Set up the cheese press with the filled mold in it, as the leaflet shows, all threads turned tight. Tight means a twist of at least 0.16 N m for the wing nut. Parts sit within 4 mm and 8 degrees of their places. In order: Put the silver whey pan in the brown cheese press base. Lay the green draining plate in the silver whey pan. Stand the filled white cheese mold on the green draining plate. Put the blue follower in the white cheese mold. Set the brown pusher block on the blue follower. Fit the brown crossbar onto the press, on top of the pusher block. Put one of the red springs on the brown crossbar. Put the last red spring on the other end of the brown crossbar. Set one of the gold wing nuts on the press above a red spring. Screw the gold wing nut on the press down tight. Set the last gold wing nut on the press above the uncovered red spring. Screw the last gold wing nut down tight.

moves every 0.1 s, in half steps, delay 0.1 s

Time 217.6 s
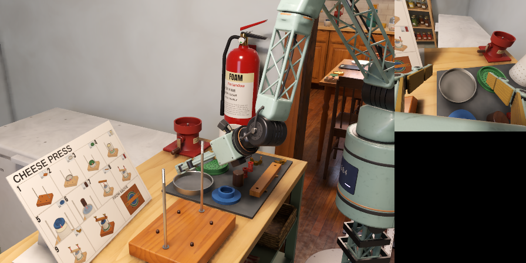C522 R503650555442558558571500571160e584491531

R500518500
R500536500
R498556500
R496566502
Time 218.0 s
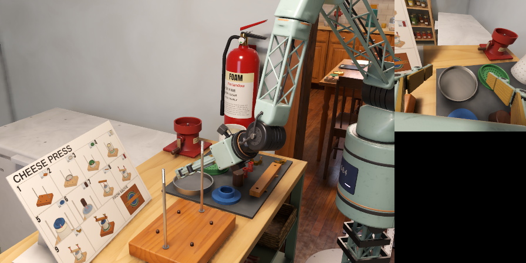C522 R503656555442558558571500570160e582494529

R492562508
R487546511
R492528510
R494516506
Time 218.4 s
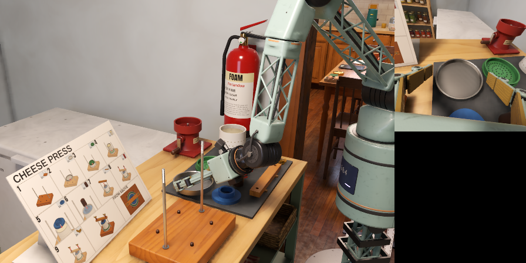C522 R501668557443557558571500570160e575505525

R498506504
hold
hold
R500500500500500500460
R500500500500500500460
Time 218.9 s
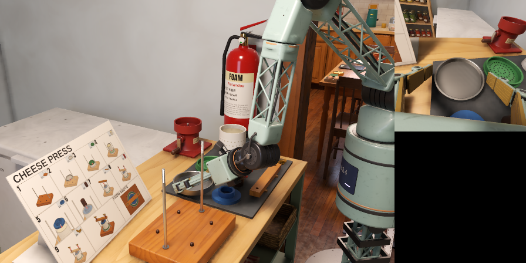C522 R501669557442558558571500571160e573506526

R500500500500500500460
R500498500500500500460
R500500500500500500490
R500500500500500500490
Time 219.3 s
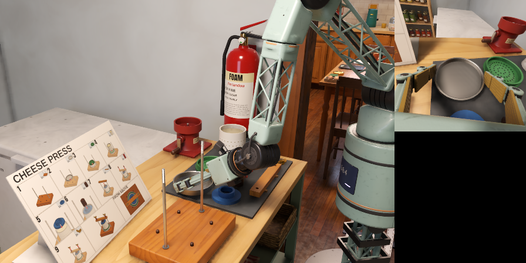C522 R501669557442558558571500571143e573506526

R500500500500500500490
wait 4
R504490498
R508476496
R520454491500498500500
R533434485500496498500
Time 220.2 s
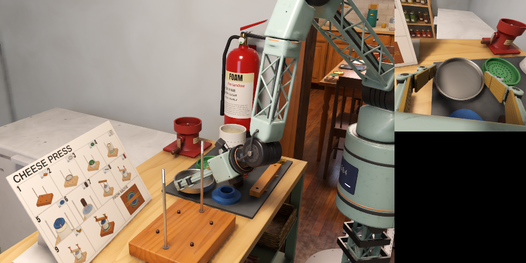C522 R502666556442558557570500571143e575504526

R545418480500496498500
R551412476500496500500
R553412474502496500500
R553412472502496500500
